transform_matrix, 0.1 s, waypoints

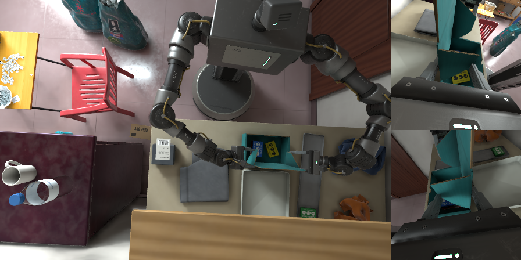R 549 126 175, -10 86 -50, 99 11 0, 69. L 528 321 176, 9 -86 -50, -99 -10 0, 69. Base. Camera 536 -162 1235, -7 -1 -100, -17 99 0
right matrix: -0.057 0.994 -0.096 0.549 0.499 0.112 0.860 0.126 0.865 0.001 -0.502 0.175; gripper: 0.069
left matrix: 0.050 -0.995 0.089 0.528 -0.499 -0.102 -0.860 0.321 0.865 -0.002 -0.502 0.176; gripper: 0.069
base: 0.000 0.000 0.000

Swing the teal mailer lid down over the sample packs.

right matrix: -0.054 0.994 -0.091 0.546 0.499 0.106 0.860 0.154 0.865 0.001 -0.502 0.174; gripper: 0.070
left matrix: 0.053 -0.994 0.092 0.530 -0.499 -0.106 -0.860 0.292 0.865 -0.001 -0.501 0.175
base: 0.000 0.000 -0.001
